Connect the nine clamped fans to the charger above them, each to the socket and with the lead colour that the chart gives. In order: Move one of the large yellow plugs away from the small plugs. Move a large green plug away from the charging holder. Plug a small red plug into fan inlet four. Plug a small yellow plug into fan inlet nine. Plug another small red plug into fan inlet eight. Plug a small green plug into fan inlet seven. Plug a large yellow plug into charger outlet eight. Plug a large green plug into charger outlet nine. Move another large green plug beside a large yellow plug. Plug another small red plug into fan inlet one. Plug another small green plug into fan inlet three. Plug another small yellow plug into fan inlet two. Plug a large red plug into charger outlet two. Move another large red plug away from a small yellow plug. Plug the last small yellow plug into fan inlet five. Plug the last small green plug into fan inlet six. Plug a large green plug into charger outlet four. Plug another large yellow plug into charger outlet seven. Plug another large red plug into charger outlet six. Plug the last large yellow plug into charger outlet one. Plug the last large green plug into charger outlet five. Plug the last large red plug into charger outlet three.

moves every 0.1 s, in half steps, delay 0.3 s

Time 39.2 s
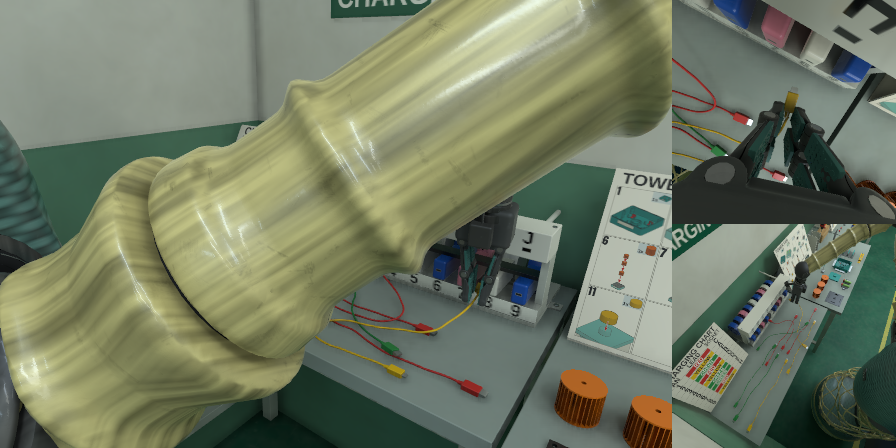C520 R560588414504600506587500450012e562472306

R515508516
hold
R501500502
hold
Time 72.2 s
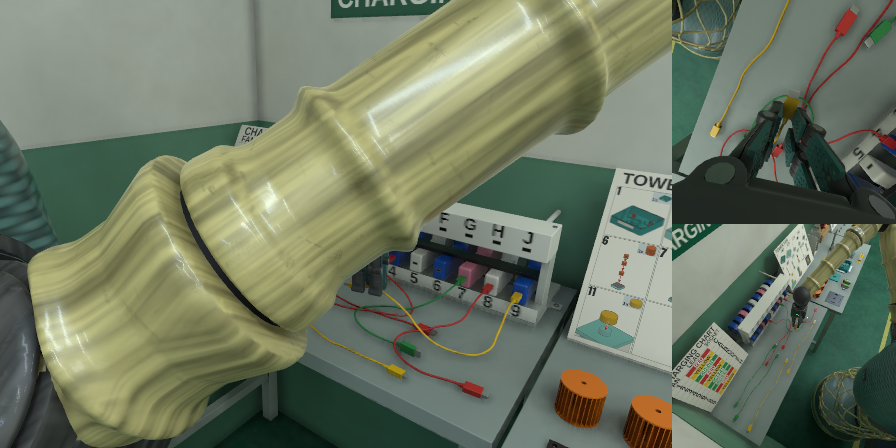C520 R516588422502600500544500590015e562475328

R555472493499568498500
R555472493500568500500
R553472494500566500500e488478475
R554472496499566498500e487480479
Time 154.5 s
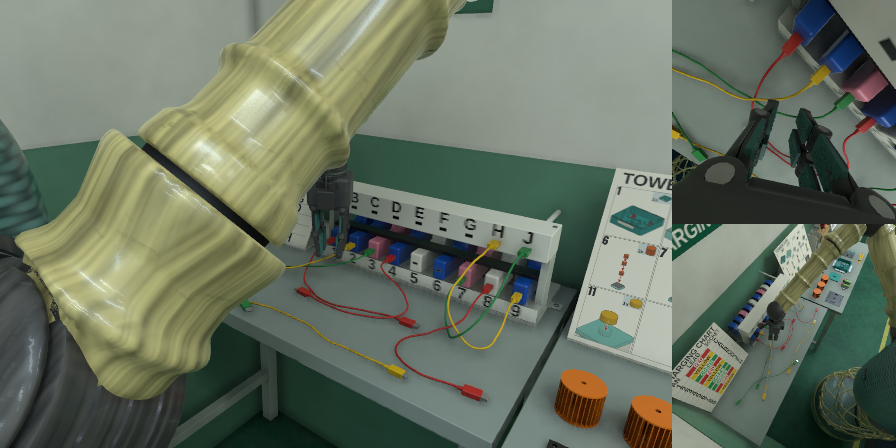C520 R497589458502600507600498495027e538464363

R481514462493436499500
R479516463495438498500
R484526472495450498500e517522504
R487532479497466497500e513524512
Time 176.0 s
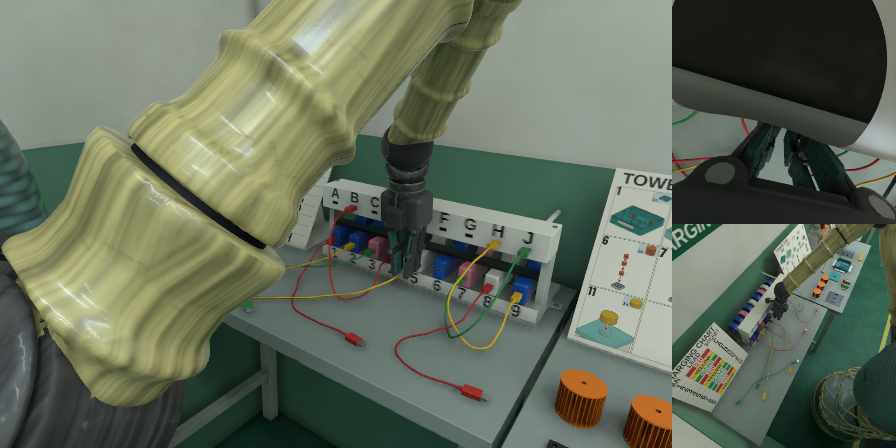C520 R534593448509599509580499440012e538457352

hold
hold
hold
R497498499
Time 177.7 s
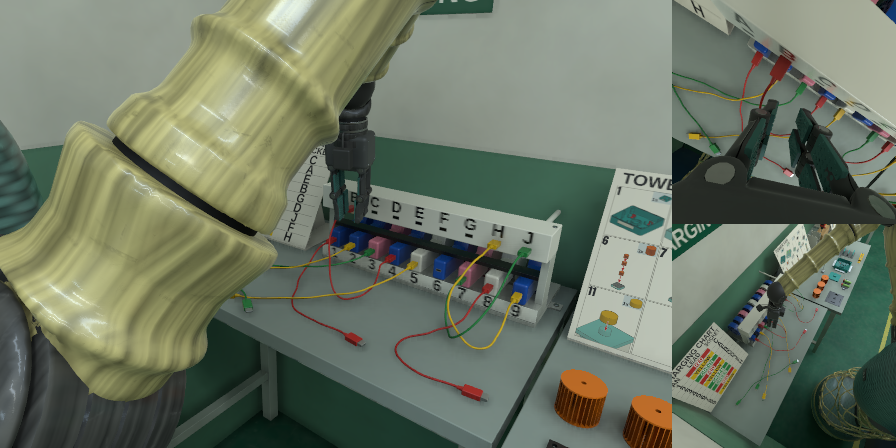C520 R505568460505599510595498468027e529451354

R393540566498468501500e457538592
R393544566498468501500e455542591
R392544564501468502503e451546588
R392544564501470502500e448550585
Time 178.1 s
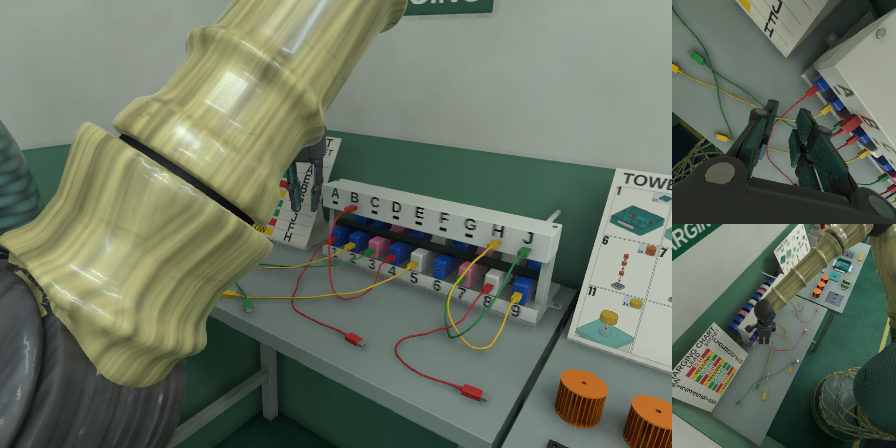C520 R479571476502600509600498495027e518458376

R392544564500470500500e443554585
R392544564500470500500e440558582
R392544564500468500500e437562579
R394544564500468500500e435564573
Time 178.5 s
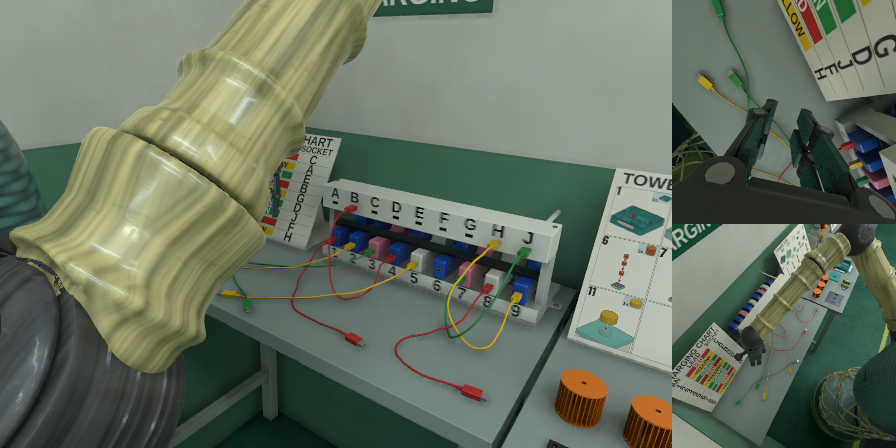C520 R459579488500600507599499516030e510466391

R400544561500472500500e432566568
R417548550501476502500
R439550537503482501500
R471540520
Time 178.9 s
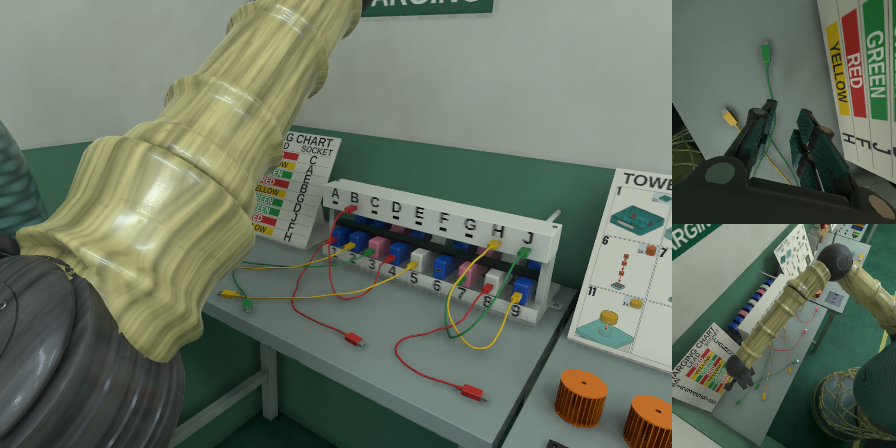C520 R436588502499600505592499539030e496479408

R491528506502498499500
R501514502
hold
hold
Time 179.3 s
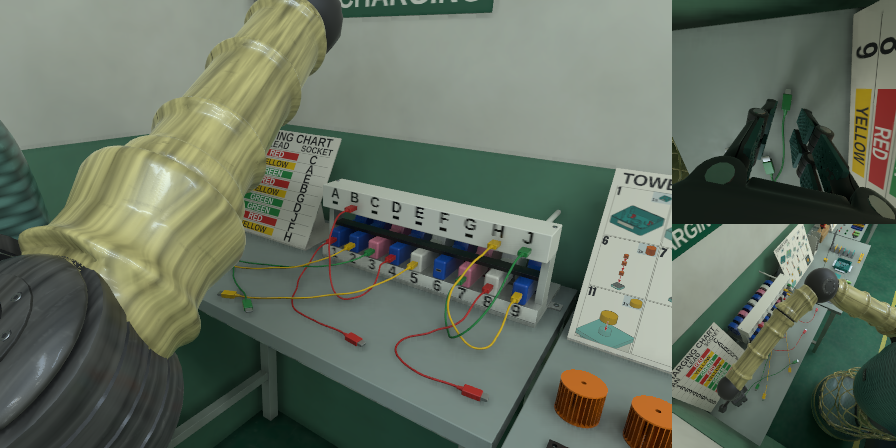C520 R422598511498600505586499550030e486490418

hold
hold
R504504499500490500493
R507508495501480502500
R509510494501478502500
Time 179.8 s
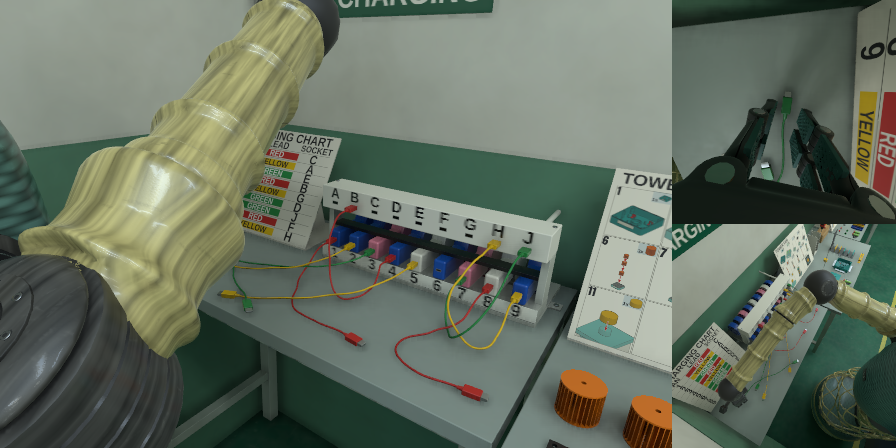C520 R422600511498600505586499551030e486491418

R507510495500480500500
R503514497500488500500e512514504
R500518500e509514505
R502516499500498500500e502510506
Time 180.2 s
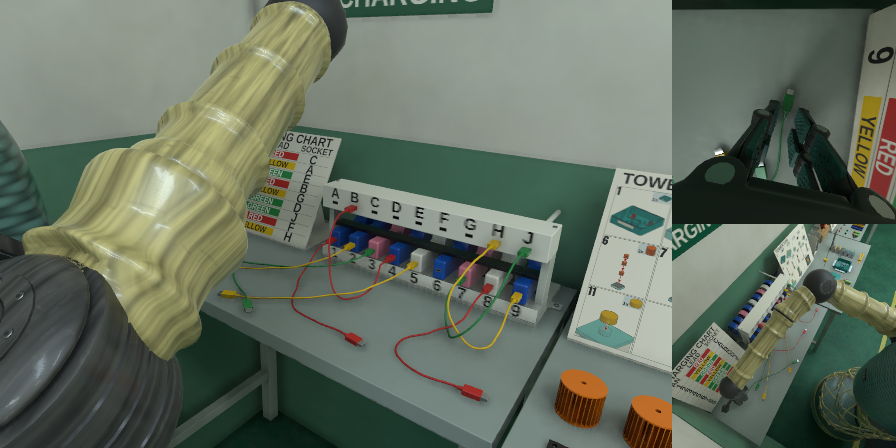C520 R423602510497600505579499561023e489493418

R500510500e499506503
hold
hold
hold
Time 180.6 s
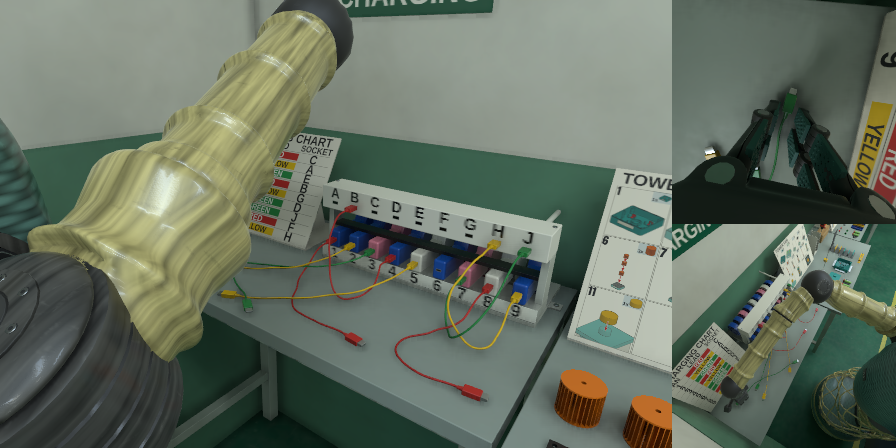C520 R424605510496600505576500564023e490495419

R500502500500500500490
R500502500500500500490
R500502500500502500490
R500502500500502500496
hold
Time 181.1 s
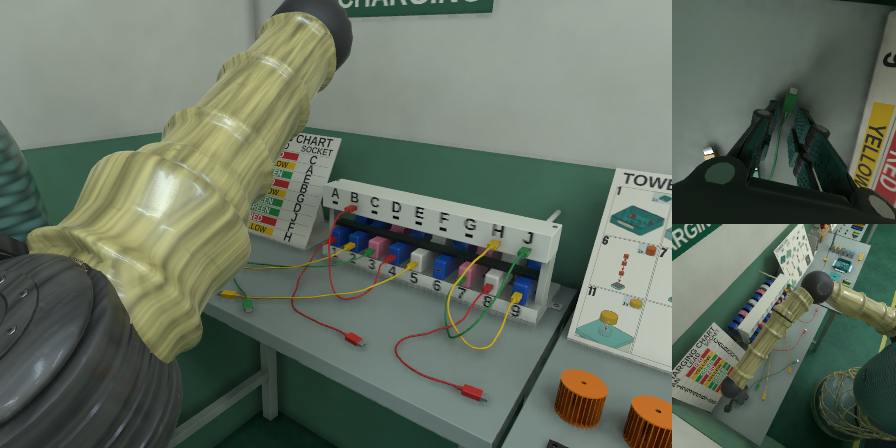C520 R424605510496600505576500565022e490495419

R500502500500500500495
R500502500500500500504
hold
hold
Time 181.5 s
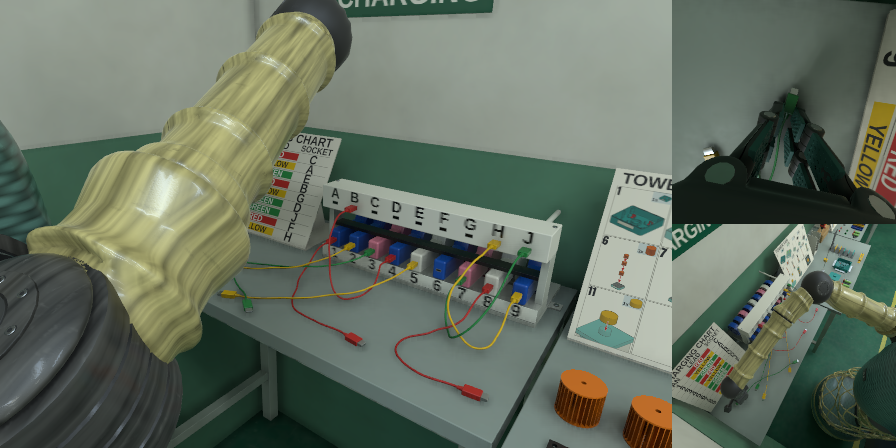C520 R424605510497600505577500564013e490495419

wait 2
R500488500500500500490
R499472498
R505444496502506499500
R513424490502514499500e512452471
R537420474500522500500
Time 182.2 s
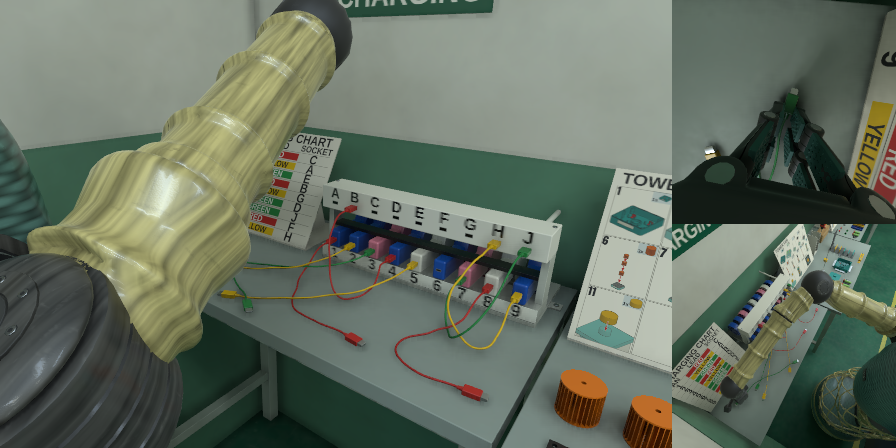C520 R424603510496600505577500564012e490494419

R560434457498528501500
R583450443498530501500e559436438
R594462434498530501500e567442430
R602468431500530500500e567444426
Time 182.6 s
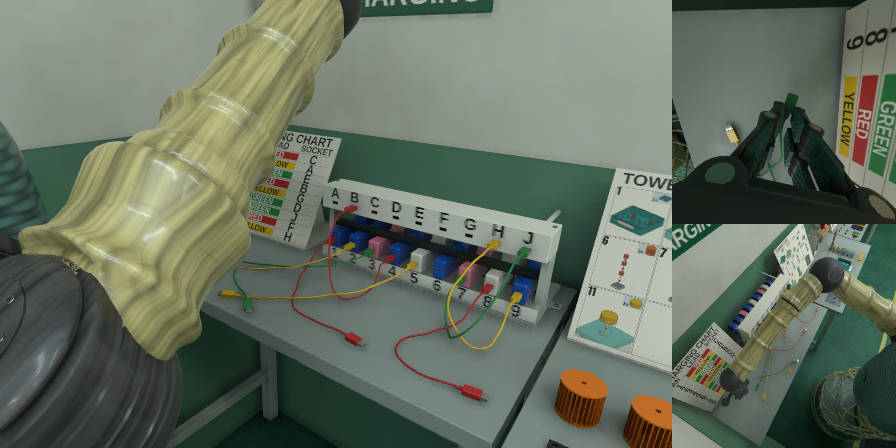C520 R429589506498600506584499554012e493484413

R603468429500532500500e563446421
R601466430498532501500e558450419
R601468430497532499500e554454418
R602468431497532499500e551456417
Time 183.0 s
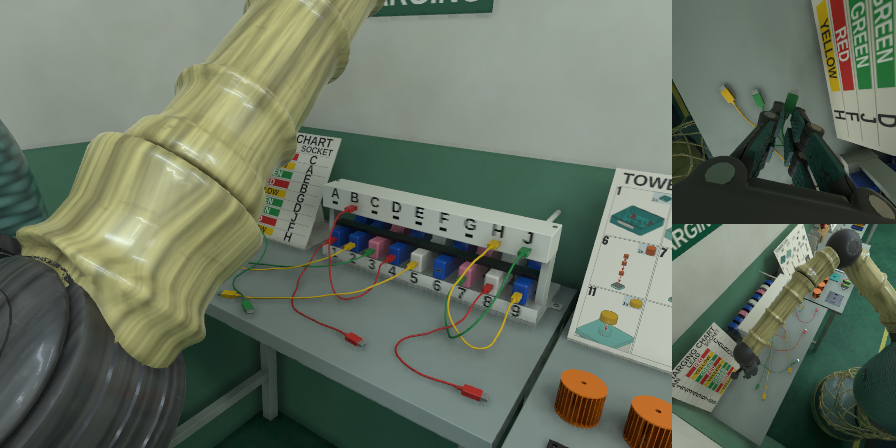C520 R450580492499600508594499534012e506471398

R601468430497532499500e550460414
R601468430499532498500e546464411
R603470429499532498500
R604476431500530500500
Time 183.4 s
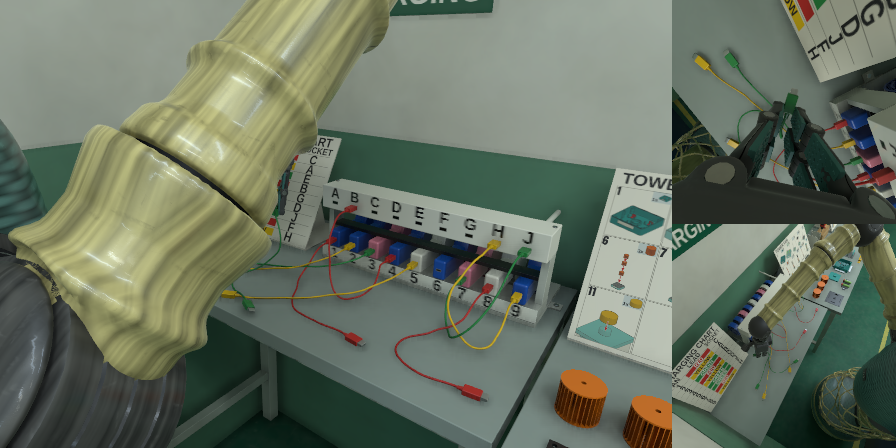C520 R471573477500600508599499510013e518460380

R602488431498530501500e540482415
R602508431497532499500e538490427
R600526432499532498500e533496437
R596542434499532498500e531500447
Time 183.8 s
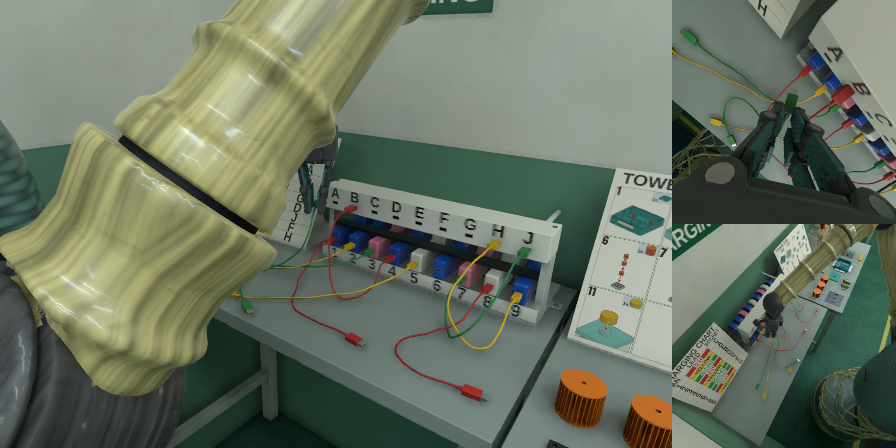C520 R493567462502600509599499487012e528453359

R593552435499532498500e528504457
R593558437499532498500e524506463
R592558440499530498500e523508467
R585556449499528498500e521512477
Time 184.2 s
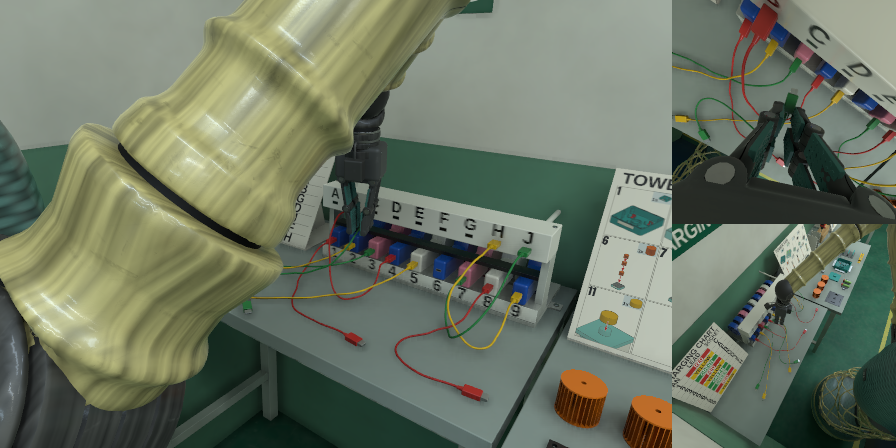C520 R516575445504600508592499462012e537452342

R576552463499524498500e518514491
R560546489499516498500
R543534511499508498500
R526522518
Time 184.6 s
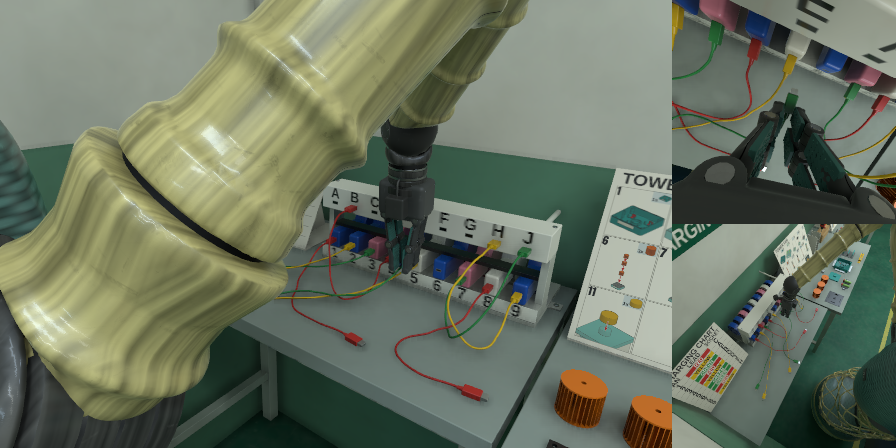C520 R533586435506600507583499445012e542454337

R512510515
R503502507
hold
hold
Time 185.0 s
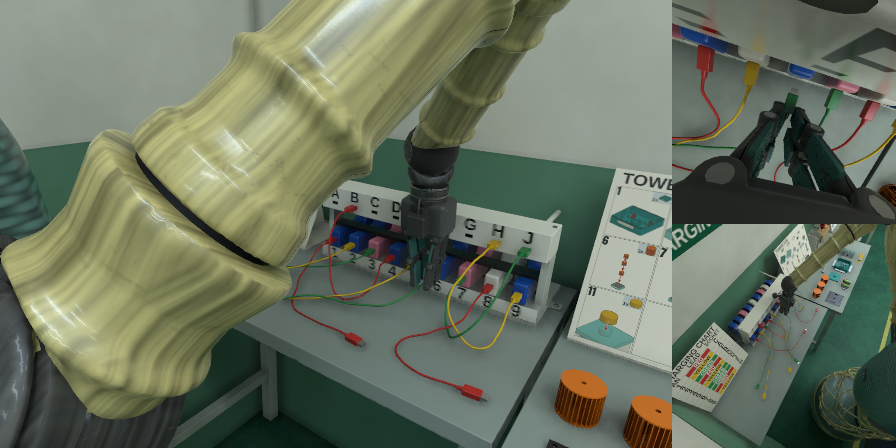C520 R541592436507600506580498440012e544458340

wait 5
R501498502
R503498507501500502500
R506498509
R506500509502500499500
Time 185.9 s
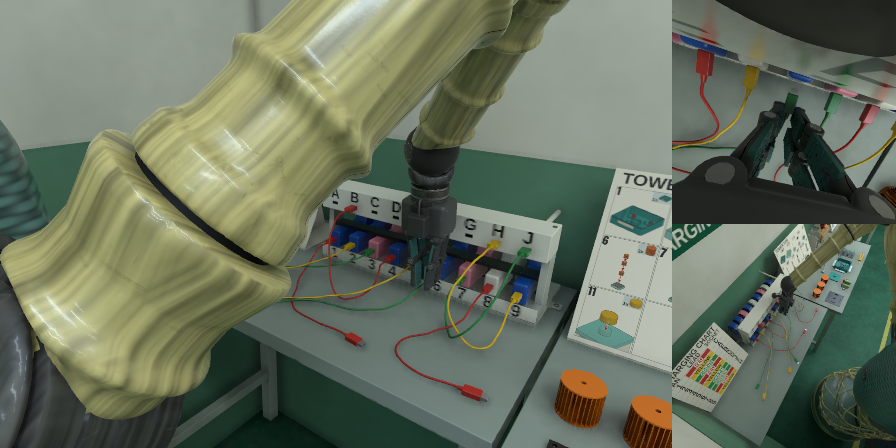C520 R542593437507600506580498440012e544458341

R506500509
R506500509503500497500
R506500510505500496500
R509500512
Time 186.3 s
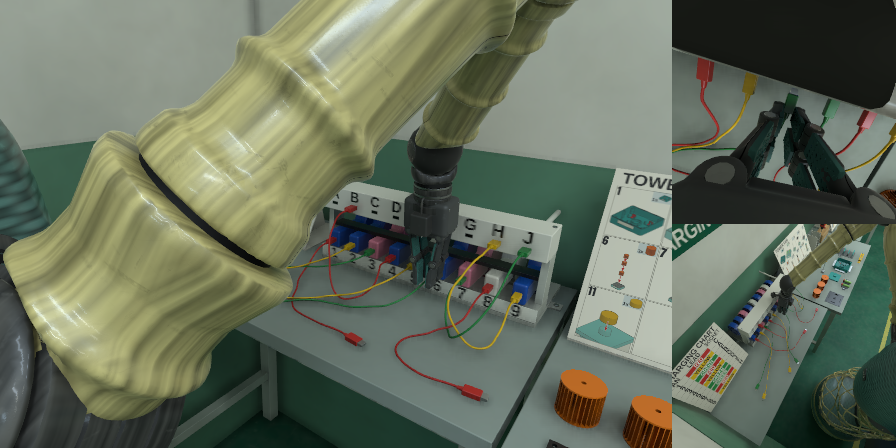C520 R543593439507600507580499440012e545459342

R510500515
R511500517e505506502
R510500513
R500500500
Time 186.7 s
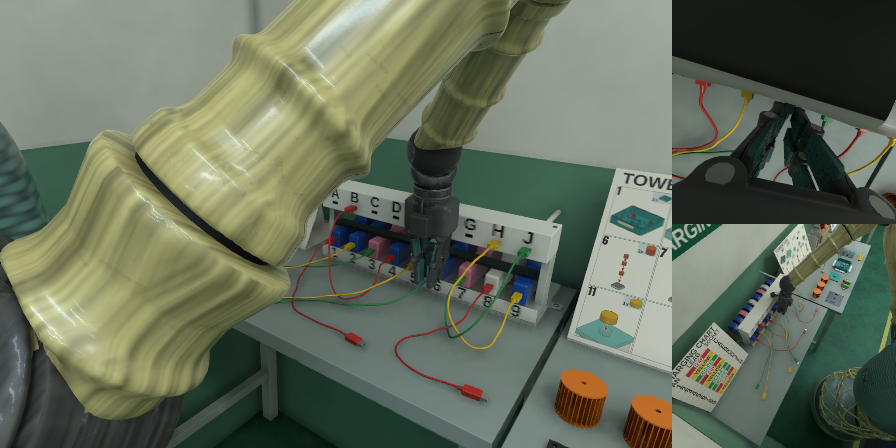C520 R544593440508599508580499440012e544459343

hold
hold
hold
R501500502500500500500
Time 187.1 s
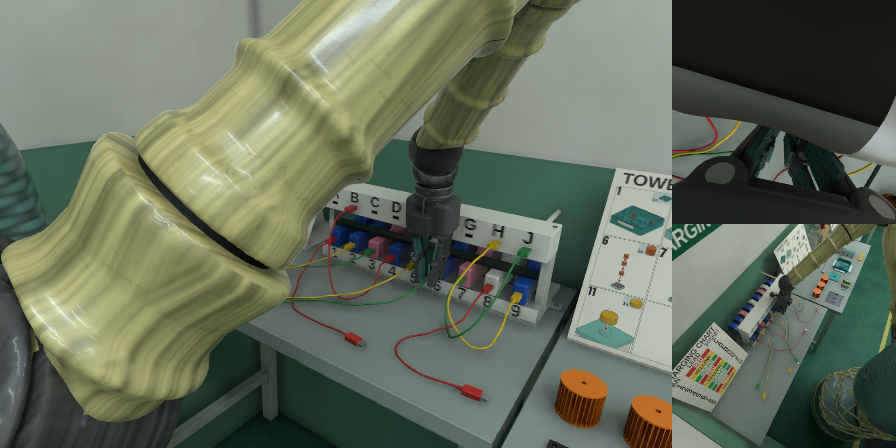C520 R544593440508599509580499440012e545459342

hold
R501498502502500499500
hold
hold
hold
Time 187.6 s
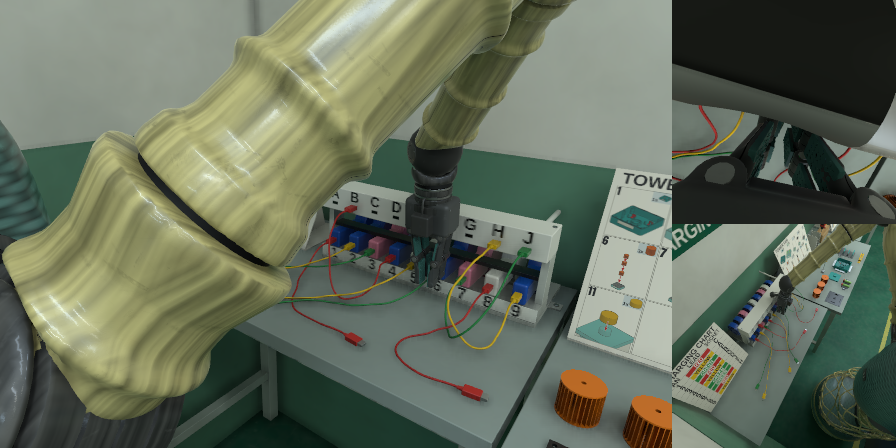C520 R544593440508599508580499440012e545459342

R500500500500500500500
hold
hold
hold
R500500500500500500511
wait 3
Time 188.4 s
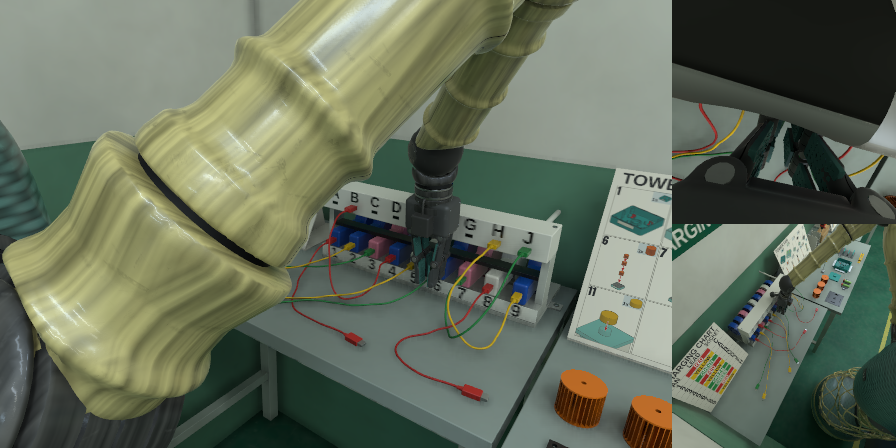C520 R544593440508599509580499440012e545460342

R497496499
R493488494
R487478488502496499500
R474468484502486499500
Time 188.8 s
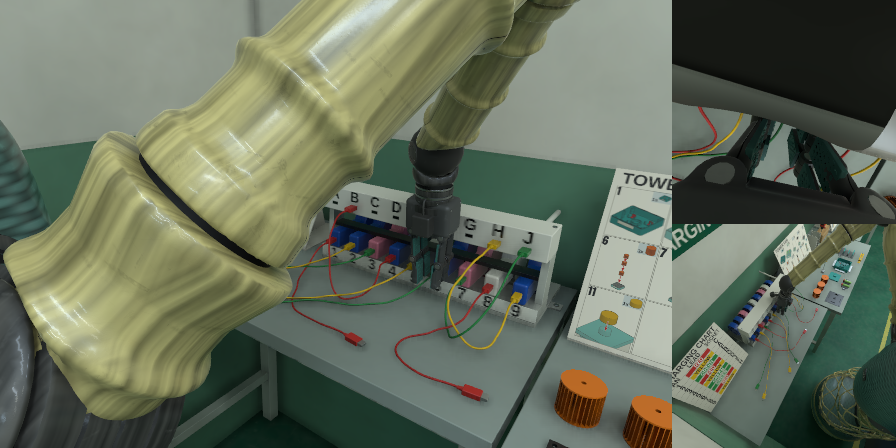C520 R544593440508599509580499440023e545459342

R461466483498470501500
R450472488496452501500e520508468
R444482494496438500500e528520478
R438486497496432501500e529526486
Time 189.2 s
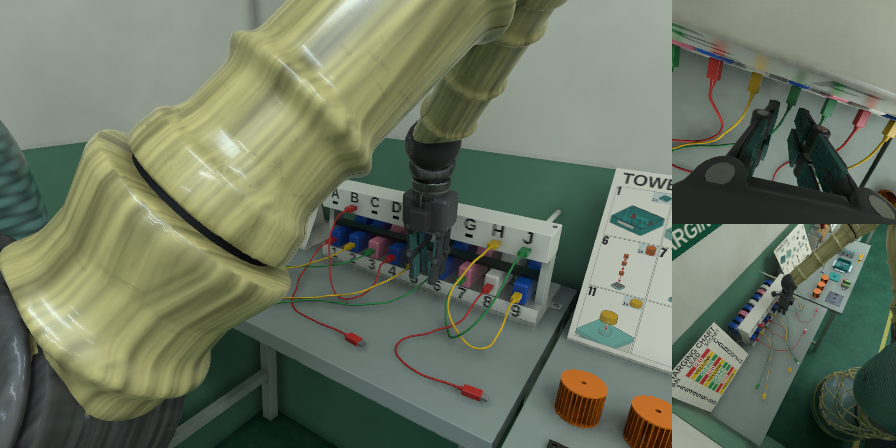C520 R541589438508599510583499444023e544457338

R437486499496430501503e527526492
R436486497496430501500e525526497
R436486497496430500500e520524503
R437486499497430499500e518522508
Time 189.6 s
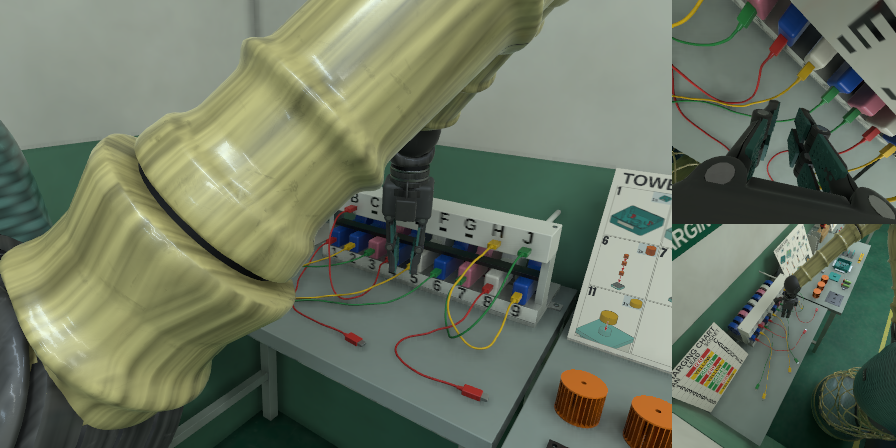C520 R529584436503600509599498484023e549460333

R437486499497430499500
R436486497496428500500
R436486497496430500503e508518520
R435486500497430499503e507518523
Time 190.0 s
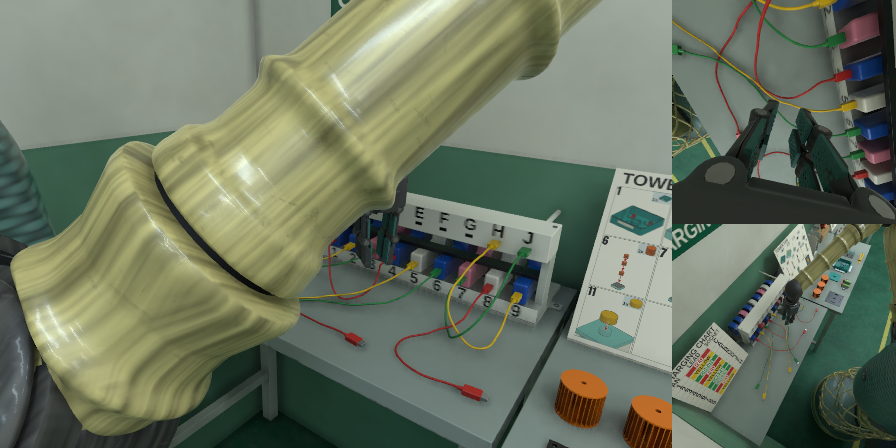C520 R516581436499600507593498536026e553465333

R436490497497430499500
R435494498497430499500
R433506499499430498500
R430522498499430498500e496520549
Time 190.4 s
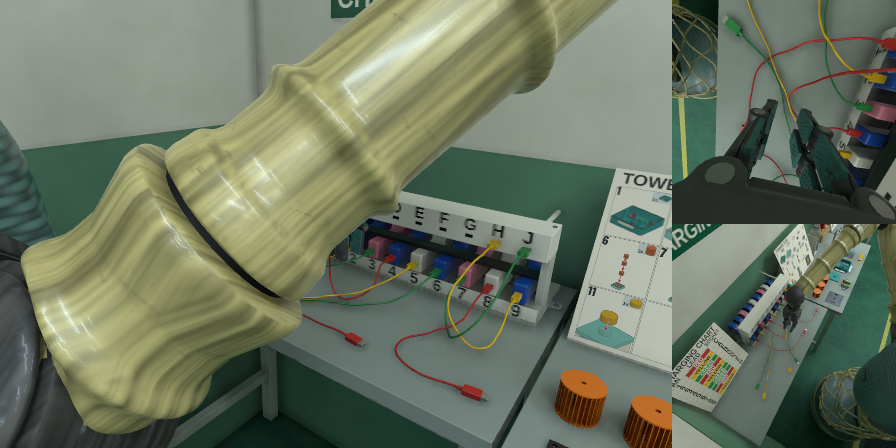C520 R502578435498600503562499578029e554468338

R423540496499430498500e493526563
R414558495499430498500e482526578
R415568497499438498500e475526583
R430572498502452499500e476528576
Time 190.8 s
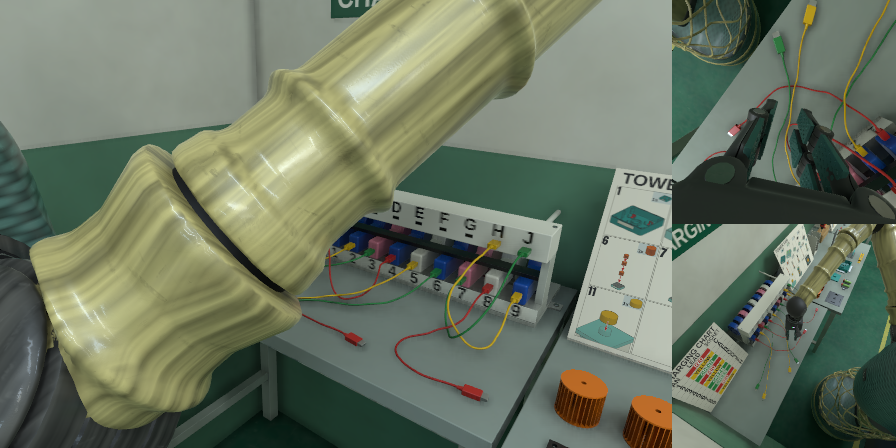C520 R488579435499600500514500599029e552470347

R452566498503466501500e482526559
R477546496501484502500e491520536
R493526499500496500500e498512516
R500510500
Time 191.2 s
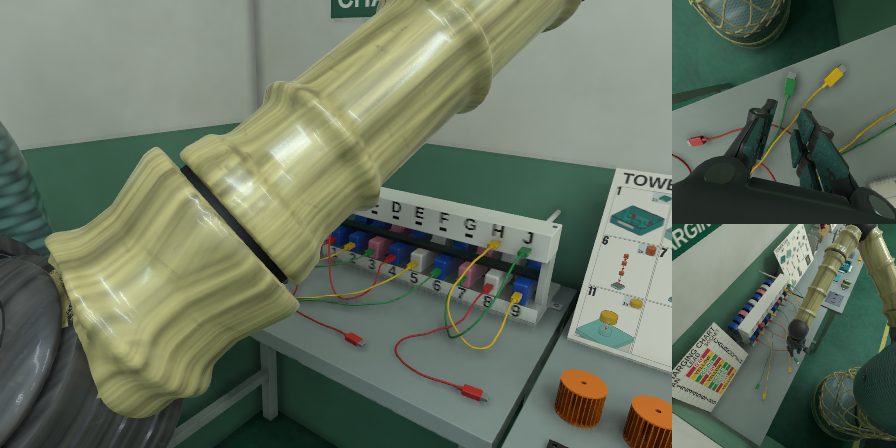C520 R470593435501600499468501595029e547475364

hold
hold
hold
hold
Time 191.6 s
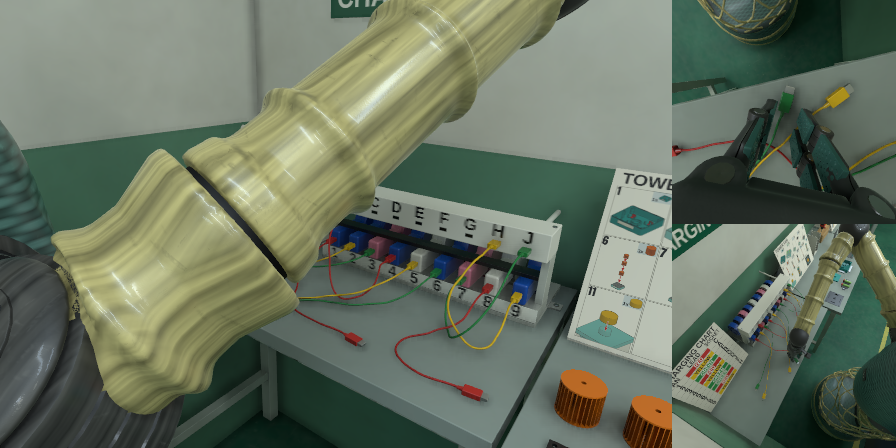C520 R467600434501600500460501592029e546478370

R499508496500496500497
R498518494500492500500
R496522495
R497520499
R500514500
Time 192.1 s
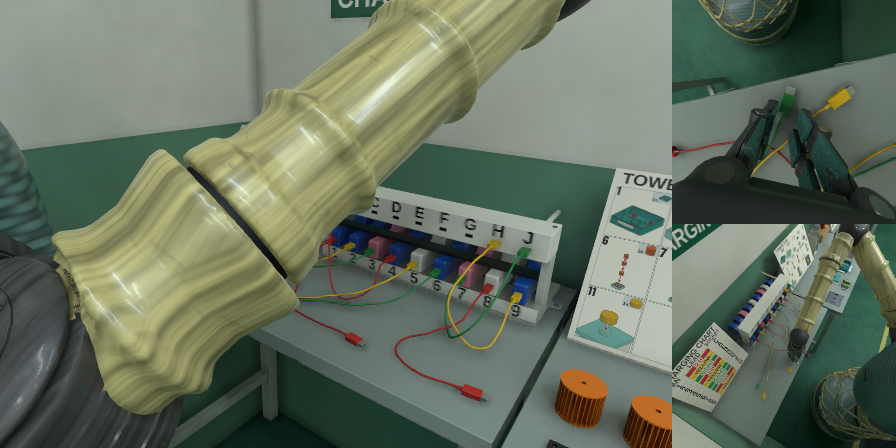C520 R467601434501600500459501591026e546479370

R500510500
hold
hold
hold
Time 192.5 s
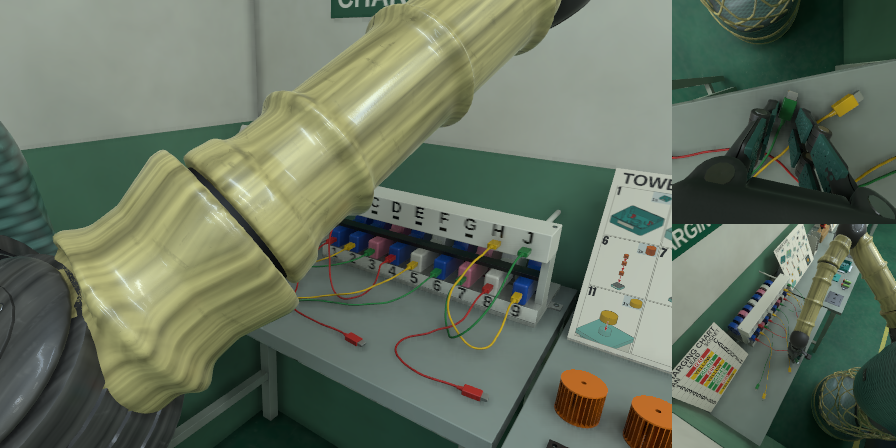C520 R467605434501600500457500590026e545480372

R500504500498500501482
R499500498
hold
R500500500500500500500
R500500500
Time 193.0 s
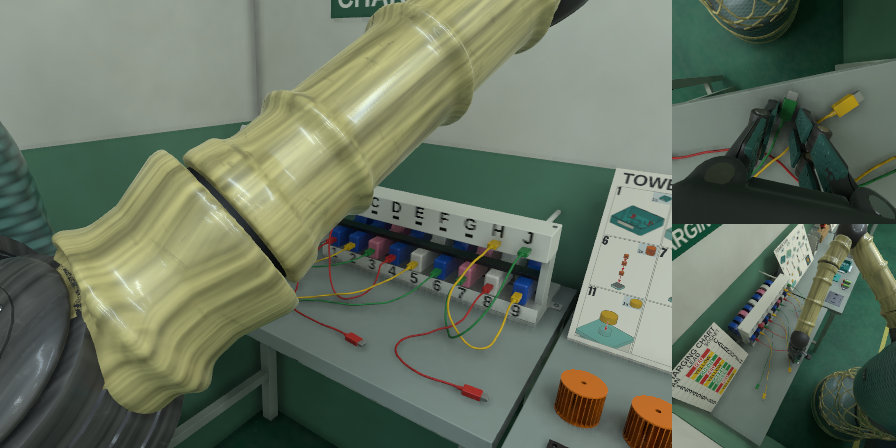C520 R467605434501600501457500590026e545480372

hold
hold
R504490500
R511476500500502500500
R520458501500512500500e515488466
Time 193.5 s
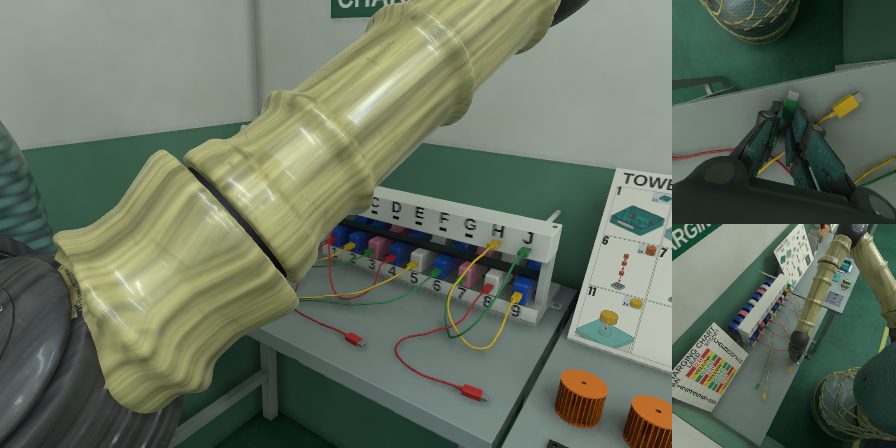C520 R467605433501600500457500590015e545480372

R526448500500524500500
R527446504500542500500
R526448507500556500500
R530452510500566500500e494466464
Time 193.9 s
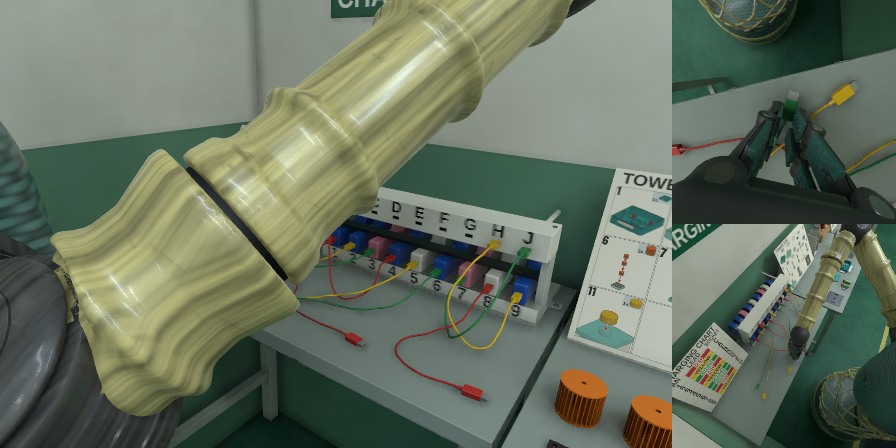C520 R470598433501600501463500593015e547478367

R534456510500568500500e495468465
R537460511498568501500e489468468
R535460512497568499500e486466469
R535460512499570498500e484466470
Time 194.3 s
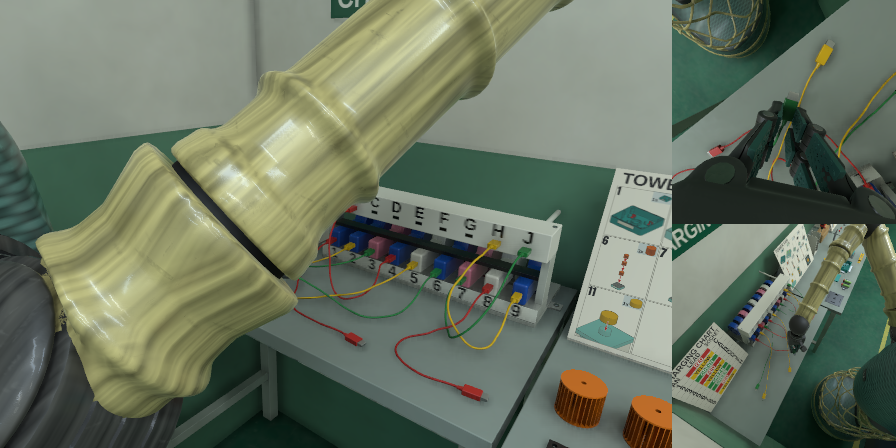C520 R477588435501600501505499600015e547471358

R537460511499570498500e483464472
R539464512500568500500e481466475
R542470513500566500500e480470478
R545476515499568498500e479472480
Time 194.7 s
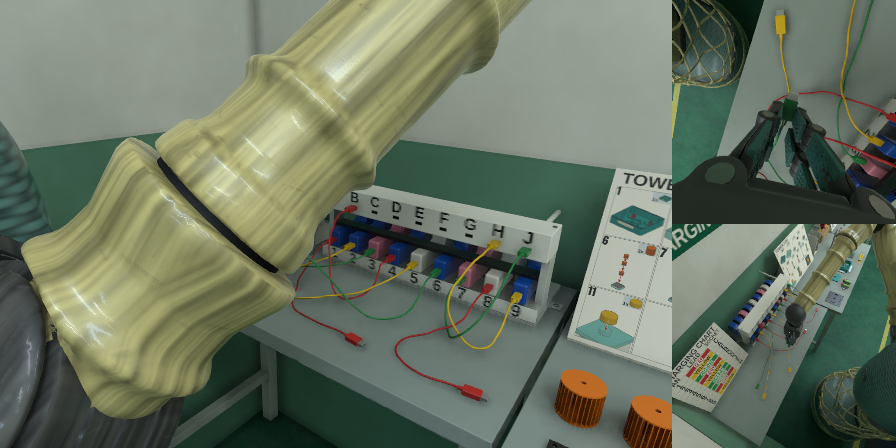C520 R485579437501600500555499584015e545464351

R547480516499568498500e479474485
R549482515500568500500e480474487
R552486516502568499500e479476491
R552488516501568497500e476478494
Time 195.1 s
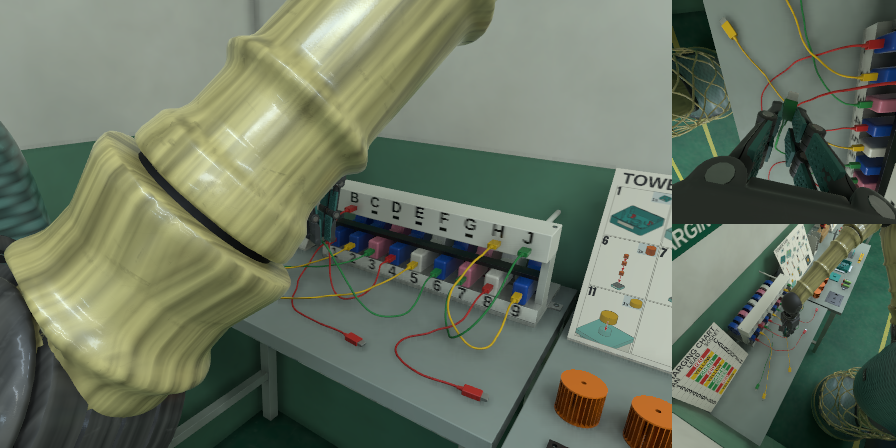C520 R494573440501600500589499546015e541457346

R550488517499568498500
R550488517500568500500
R549488515500566500500
R548494518500560500500e480488510
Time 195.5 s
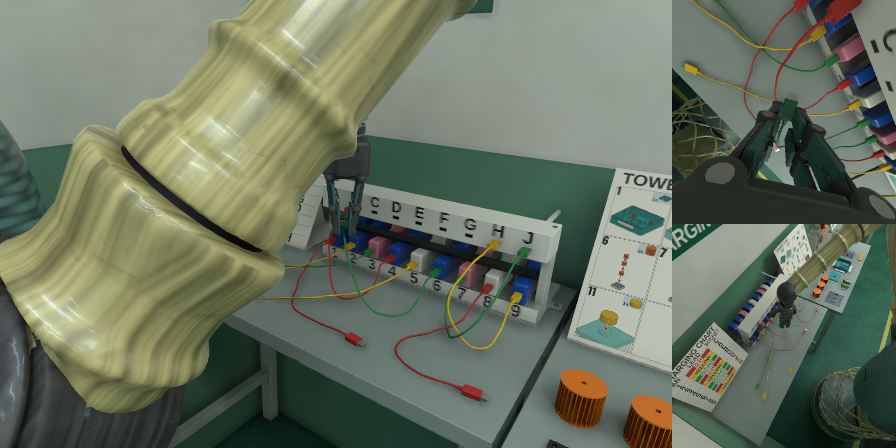C520 R505570443501600500600499496015e537453344

R546500523499552498500e485496517
R542512529499534498500
R532518532502518499500
R521514526
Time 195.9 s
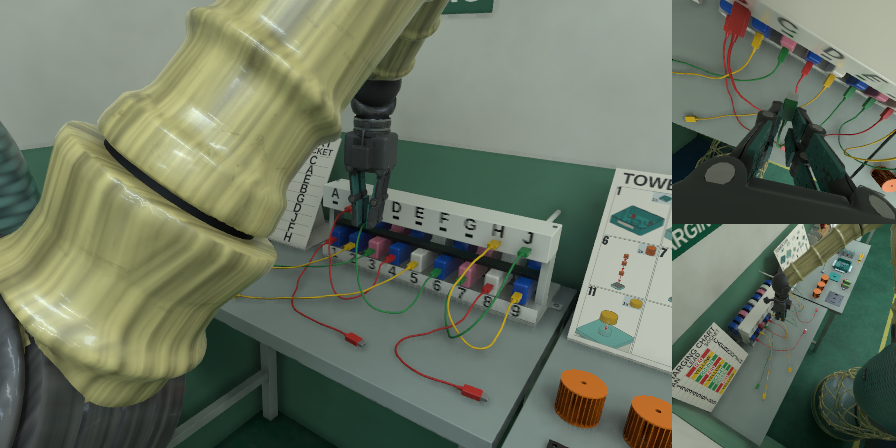C520 R516568447501600499587499450015e531449345

R512508515
R504502505
R501500502
hold
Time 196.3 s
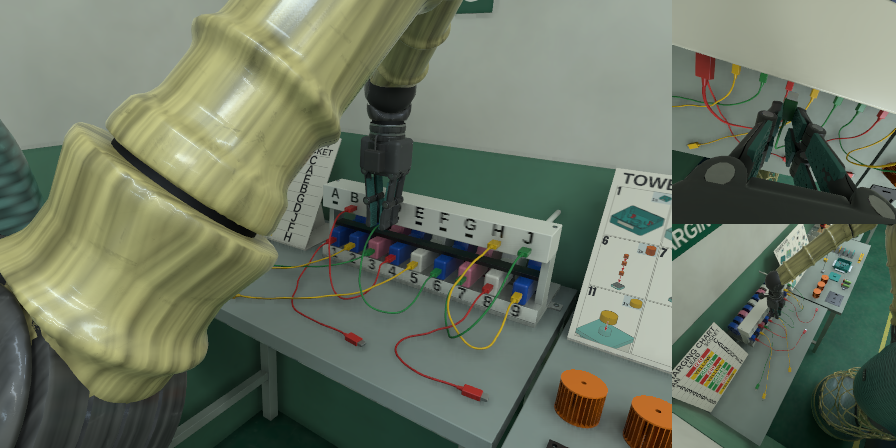C520 R522571453501600499580499440015e531451350

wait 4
R501500502
R502500506497500499500
R504500509
R504500511
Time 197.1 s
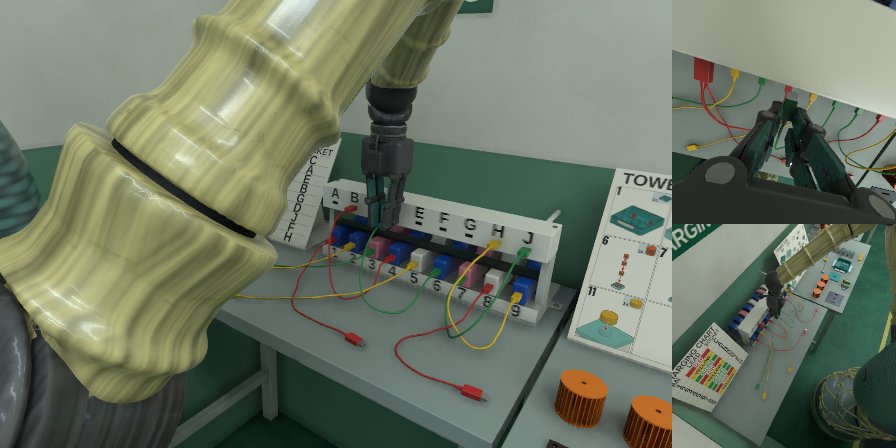C520 R523571453501600500580499440015e531451351

R506500509
R507500508
R508500510
R509500512
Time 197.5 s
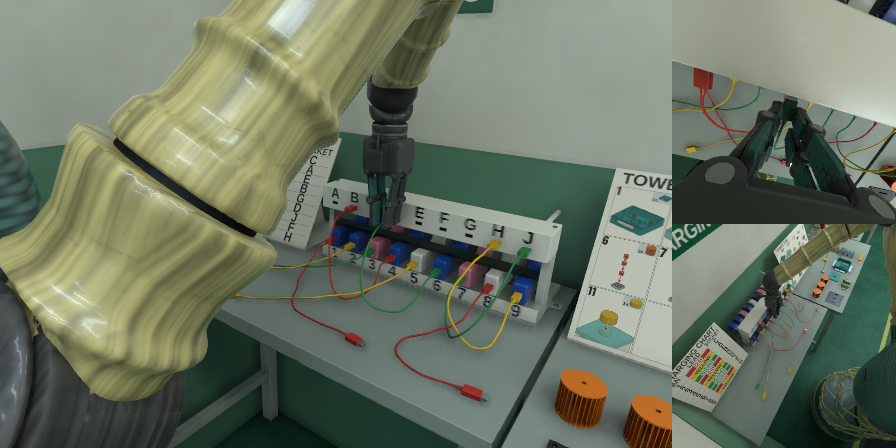C520 R524571455501600498580498440015e531452353

R510500513
R510500515
R510500515
R500500500500500500500
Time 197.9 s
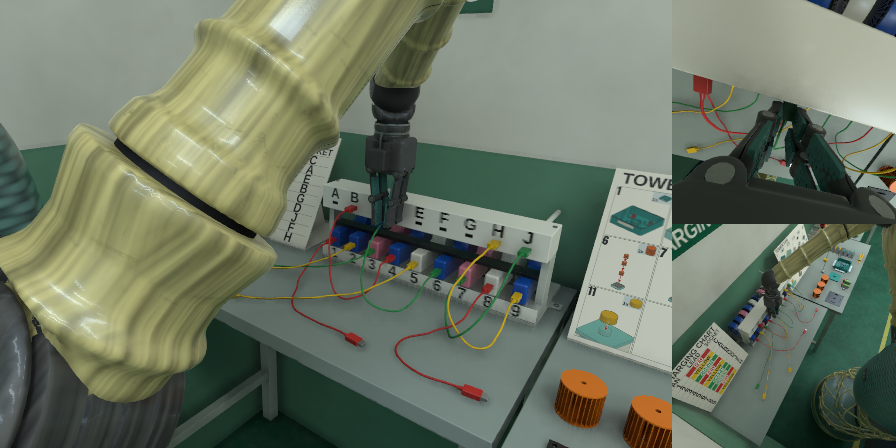C520 R525571457501600498580498440015e531453354

R500500500502500499500
hold
hold
hold
